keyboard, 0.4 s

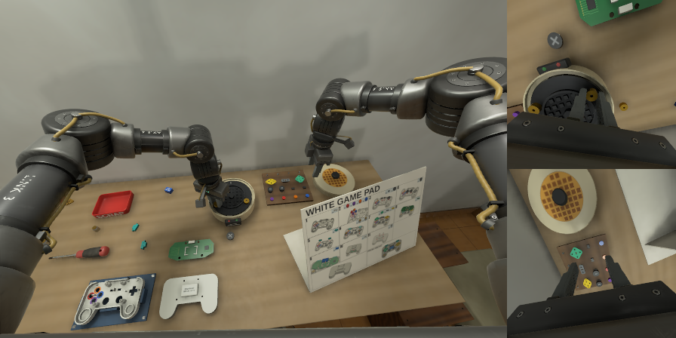R 215 544 471, 0 100 0, 7 0 -100, 50. L -151 622 374, 0 100 0, -92 0 39, 20. Base. Camera 700, -1 76 65, 100 2 0

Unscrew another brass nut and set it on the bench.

L> q51 x20
